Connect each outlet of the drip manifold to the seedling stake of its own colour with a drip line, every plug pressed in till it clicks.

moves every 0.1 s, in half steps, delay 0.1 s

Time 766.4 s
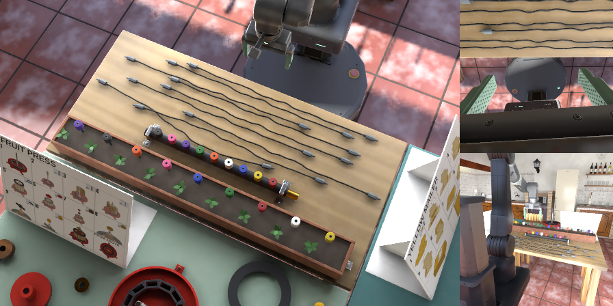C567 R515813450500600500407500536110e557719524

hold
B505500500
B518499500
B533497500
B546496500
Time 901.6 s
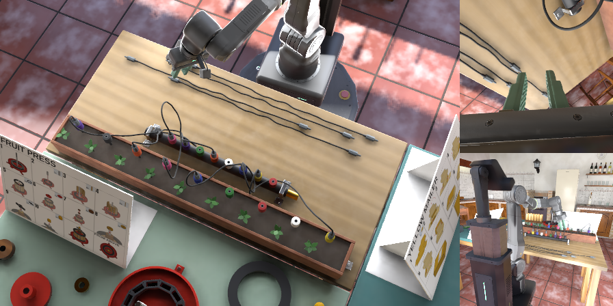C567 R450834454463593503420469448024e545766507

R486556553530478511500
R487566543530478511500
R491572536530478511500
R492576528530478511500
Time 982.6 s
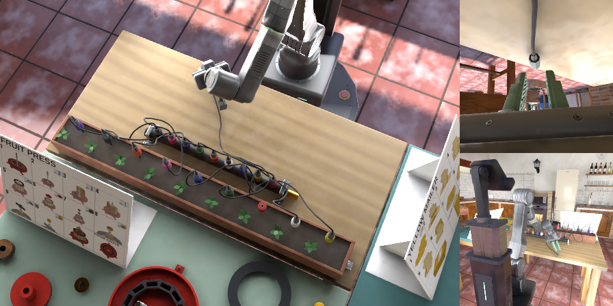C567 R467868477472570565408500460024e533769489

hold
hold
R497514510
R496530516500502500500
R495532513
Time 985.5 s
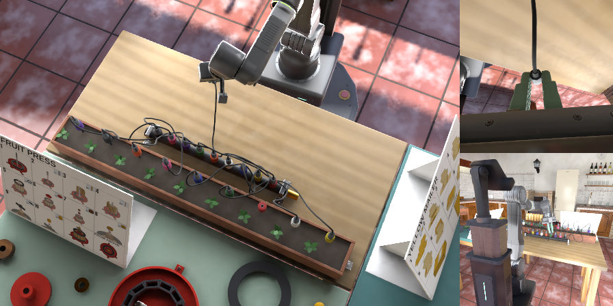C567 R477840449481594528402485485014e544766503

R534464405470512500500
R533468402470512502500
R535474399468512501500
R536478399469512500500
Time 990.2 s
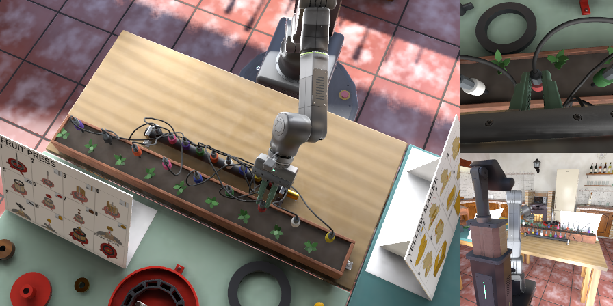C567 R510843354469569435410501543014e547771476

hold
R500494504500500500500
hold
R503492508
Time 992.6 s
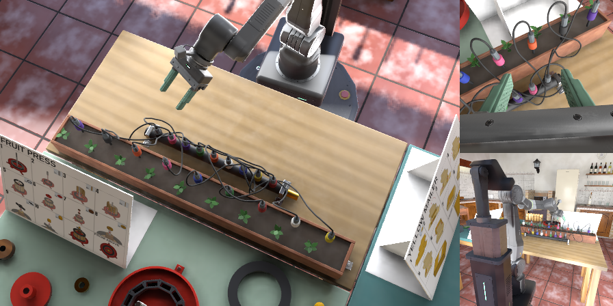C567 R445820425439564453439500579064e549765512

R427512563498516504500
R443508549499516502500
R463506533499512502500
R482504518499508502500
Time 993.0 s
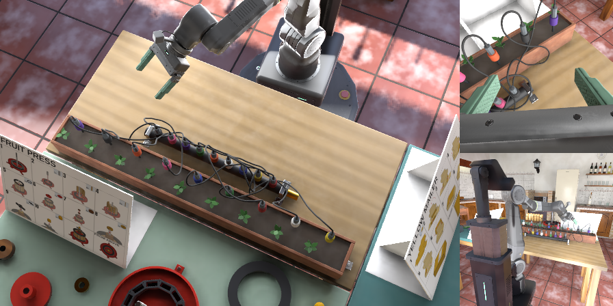C567 R429822439433562459448500585100e546765509

hold
hold
hold
hold
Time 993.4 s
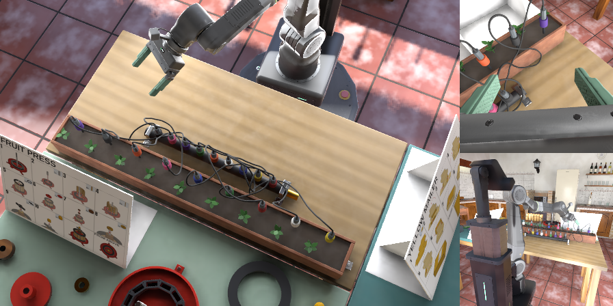C567 R427823441431561461451500587100e545765508

hold
R501500498
hold
R503498499
R503498499
hold
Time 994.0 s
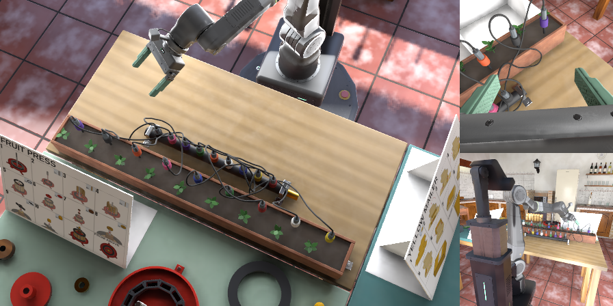C567 R427823441431561461451500587100e545765508

R499500497500500500460
R489504487503494499460
R474512473504488497460
R455520452505482496500
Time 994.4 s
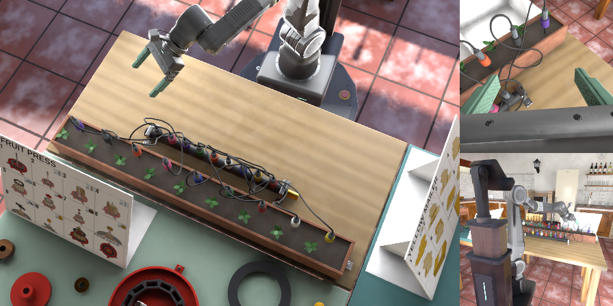C567 R426823440432562461450500586100e544766507

R439526435505480494500
R430530426505478494460
R432530427504478493463
R441530436503478495500
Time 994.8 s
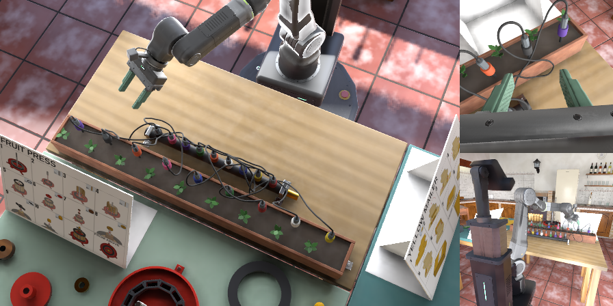C567 R414829427441566454438499578060e528769496

R452530446505478496500
R467524463505482496500
R483516480502486496500
R497506494
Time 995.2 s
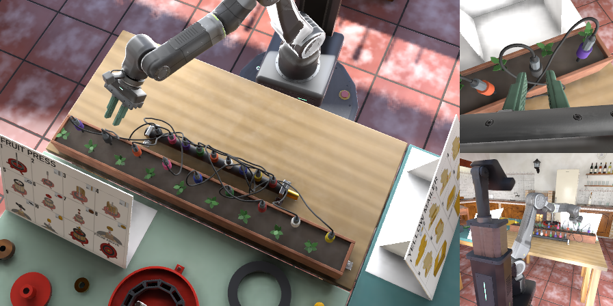C567 R403835414452570448427500568024e513775485

hold
hold
hold
hold
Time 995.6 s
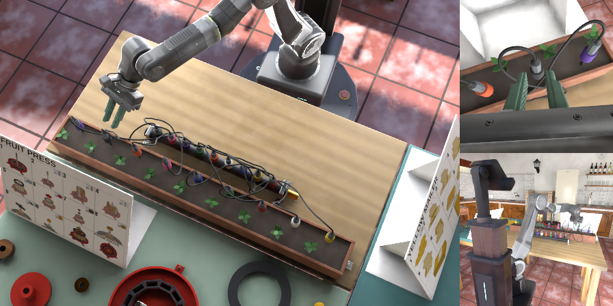C567 R402836414454571446424500565024e511776485

hold
hold
R503496504
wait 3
R494512490
R486524479
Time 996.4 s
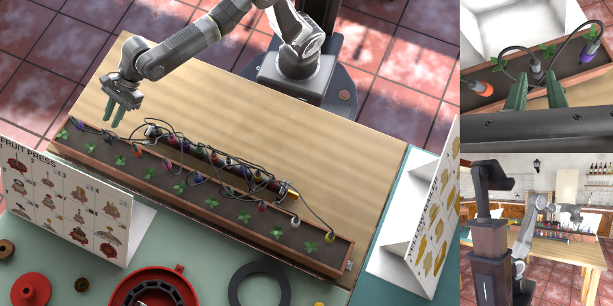C567 R402836414454571446424500565024e511776485

R482528475
R483522480
R490516488
R497508494
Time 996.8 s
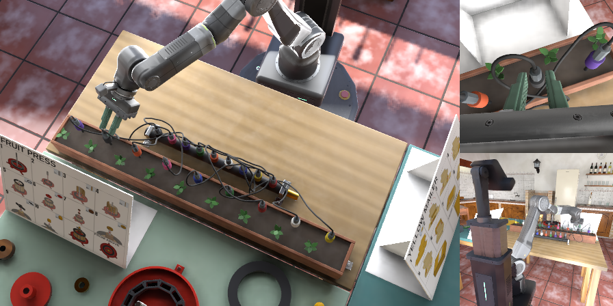C567 R398842409454571447424500565024e507779481

hold
hold
R504498502500500500476
hold
hold
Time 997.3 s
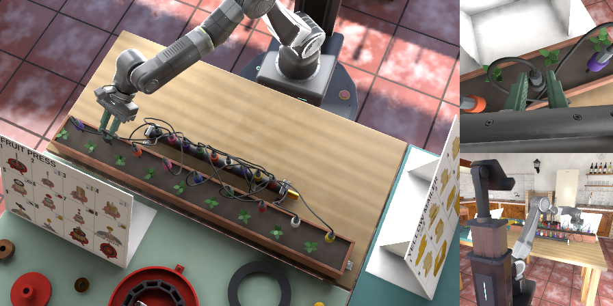C567 R397843408454571447424500565024e506780480

hold
hold
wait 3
R502488501
R502480501
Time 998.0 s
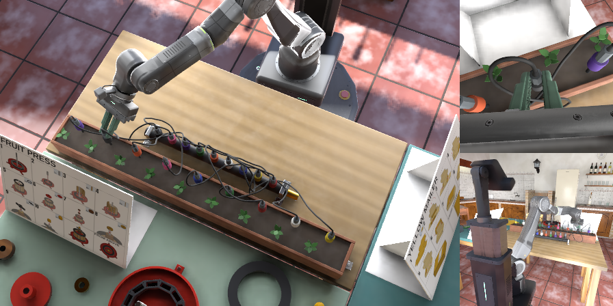C567 R397843408454571447424500565014e506780480

R502472501
R502464501
R504468502
R502484501
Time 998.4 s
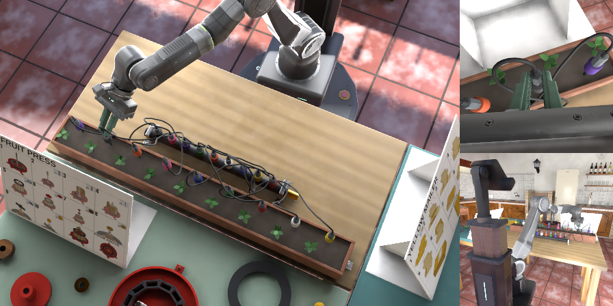C567 R397838408454571447424500566014e506779480

R502490501
hold
hold
hold
R503508499496500503500
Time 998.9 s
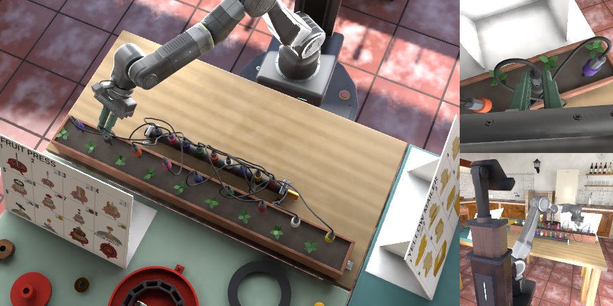C567 R397837408454571447424500566014e507779481

R503516499495500504500
R502518501
R504518502499500502500
R504520502
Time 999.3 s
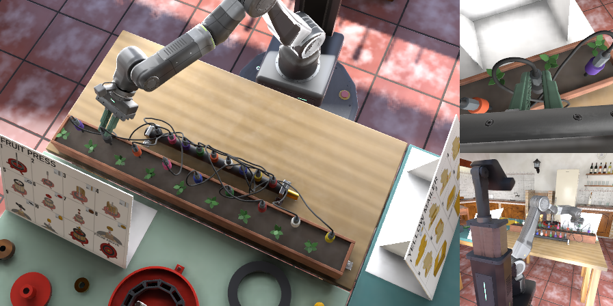C567 R397841408452569445424500566014e507779481

R504524502
R502530501
R502534501
R503530499
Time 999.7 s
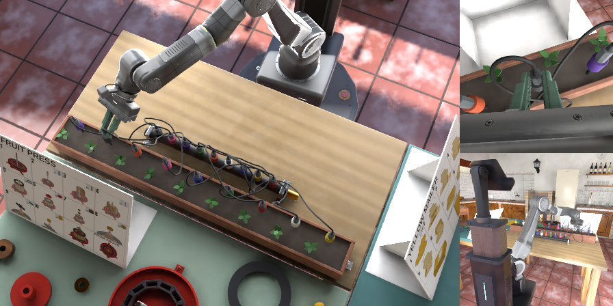C567 R397844408451567444424500565015e507779481

hold
R502522501
R502514501
R502504501
R502498501
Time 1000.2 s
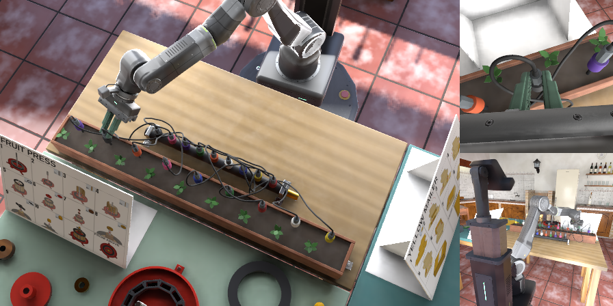C567 R397844408451567444424500566014e507779481

R502496501
hold
hold
hold
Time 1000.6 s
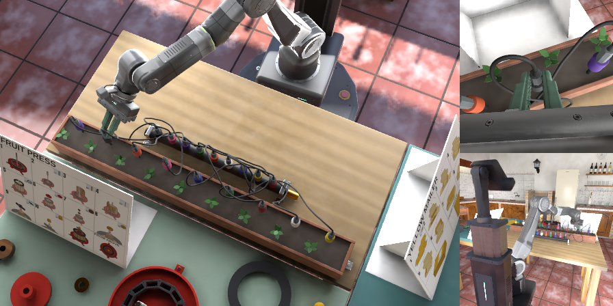C567 R397844408452569445424500565014e506779480

hold
R502494501
hold
hold
R502494501499500502510
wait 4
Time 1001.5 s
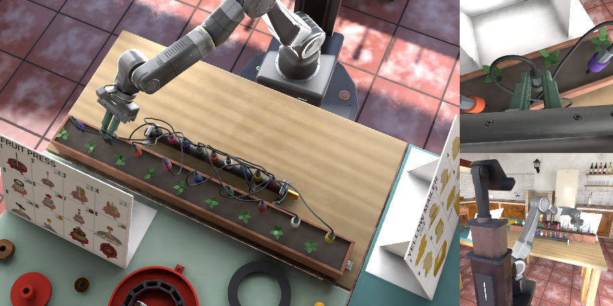C567 R397844408453569445424500565014e506779480

hold
R508494506
R519480516
R534462534501498498500
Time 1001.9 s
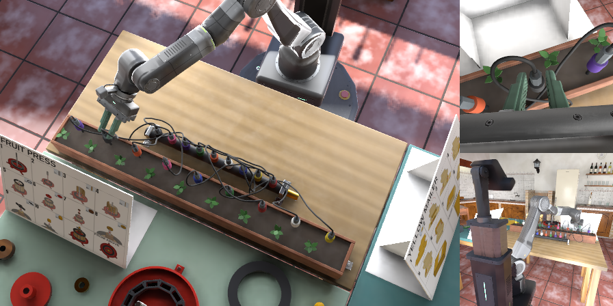C567 R398843409452568445424500565024e507779481

R552448552505496496500
R567446562507494495540
R579456566510492494540
R585466566511492492540
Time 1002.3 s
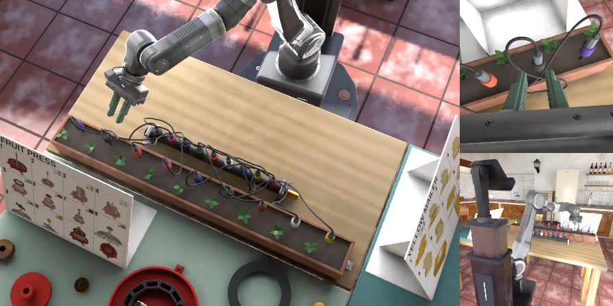C567 R408833418455571446423500563024e517773489

R587472567511492492540
R589474567511490492540
R589476567511490492540
R585478562511490492535
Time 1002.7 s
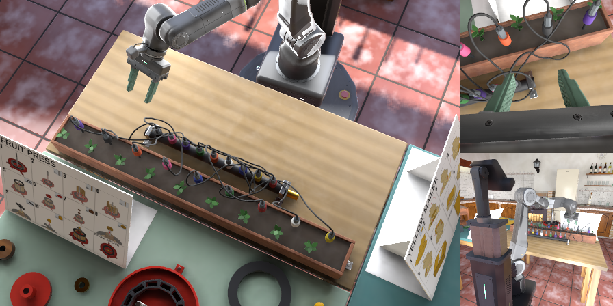C567 R426827433462577448419499558065e532767500

R575480555511492492500
R558484544511492492500
R539490529508494493500
R519496515505496496500
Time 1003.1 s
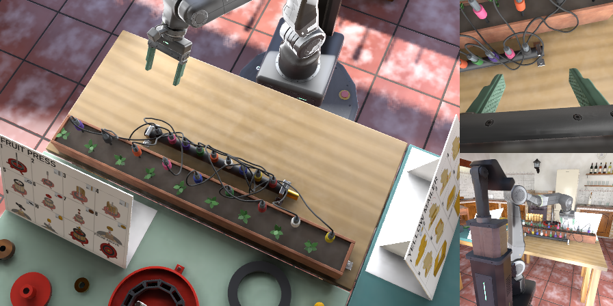C567 R442822445470582452415499553096e545765509

R509498505
hold
hold
hold
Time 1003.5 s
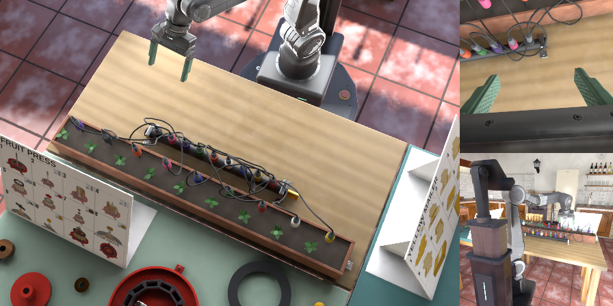C567 R444822447472584453414500551100e546765510

hold
hold
R499500497
hold
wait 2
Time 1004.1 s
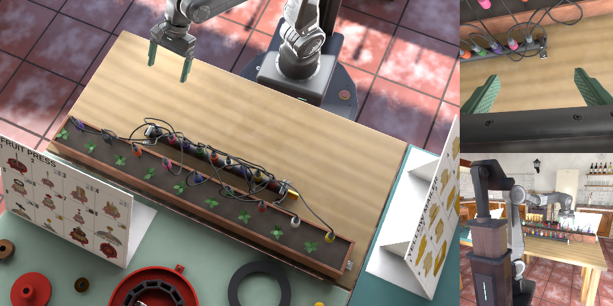C567 R444822446472584453414500551100e546765510

hold
hold
hold
hold
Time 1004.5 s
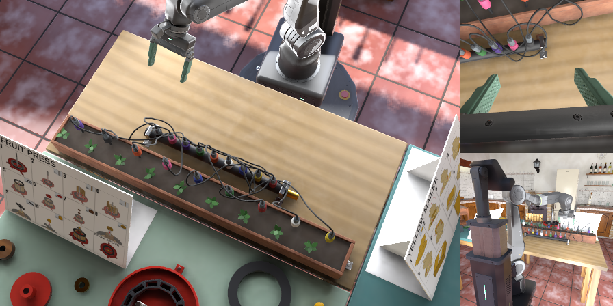C567 R444822446472584453414500551100e546765510

hold
hold
hold
hold
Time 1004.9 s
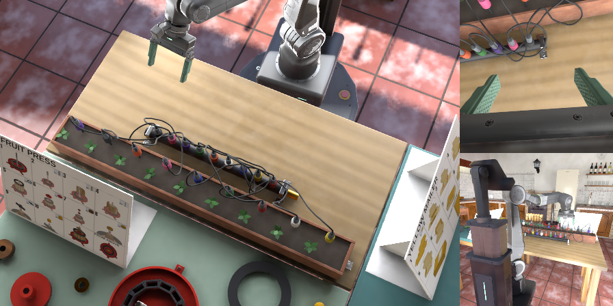C567 R444822446472584453414500551100e546765510

done
